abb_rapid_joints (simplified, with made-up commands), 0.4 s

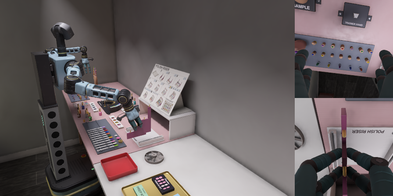R joints 100 118 -108 78 -80 63 53, 255 -710 880, 34 -3 -94, 12 99 1, 0, tips 19 -7 129, 19 9 131, -19 9 130, -19 -7 131. L joints 44 100 -36 118 -79 94 -68, 356 420 1017, 0 0 -100, 0 -100 0, 112, tips 19 66 131, 19 -66 131, -19 -66 131, -19 66 131. Torso joints 683. Base. Camera -332 -1659 1458, 54 77 -33, 82 -58 -1
T_ROB_R: MoveAbsJ [99.8,118.3,-108.4,77.6,-79.8,63.2,53.1], v10, fine, tool0;
T_ROB_R: g_MoveTo 0.0;
T_ROB_R: Set_thumb [18.6,-7.2,129.4];
T_ROB_R: Set_index [18.6,8.7,130.8];
T_ROB_R: Set_middle [-18.6,8.8,130.2];
T_ROB_R: Set_ring [-18.6,-7.2,130.5];
T_ROB_L: MoveAbsJ [44.4,100.3,-36.2,118.3,-79.3,94.1,-68.0], v10, fine, tool0;
T_ROB_L: g_MoveTo 111.7;
T_ROB_L: Set_thumb [18.6,66.1,131.0];
T_ROB_L: Set_index [18.6,-66.1,131.0];
T_ROB_L: Set_middle [-18.6,-66.1,131.0];
T_ROB_L: Set_ring [-18.6,66.1,131.0];
Set_torso [682.8];
Set_base [0.0,0.0,0.0];

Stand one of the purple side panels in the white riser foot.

T_ROB_R: MoveAbsJ [99.7,119.6,-110.0,76.5,-79.2,61.4,51.2], v60, fine, tool0;
T_ROB_R: Set_thumb [18.6,26.9,102.4];
T_ROB_R: Set_index [18.6,-39.1,75.6];
T_ROB_R: Set_middle [-18.6,-38.9,77.1];
T_ROB_R: Set_ring [-18.6,39.7,76.7];
